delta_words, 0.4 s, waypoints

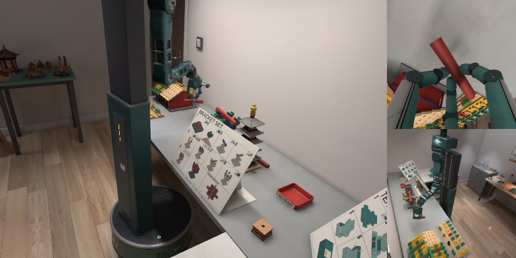R 29 584 1582, -3 99 10, -83 4 -56, 17, tips 0 -13 151, 21 12 154, -10 6 153. Base. Camera 729, 2 45 89, 100 -5 0

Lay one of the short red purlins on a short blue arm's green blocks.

R right 73 up 65 near 111 tipnear 2 cw 26 tipright 1 close 15t500501500i492496497m506497497
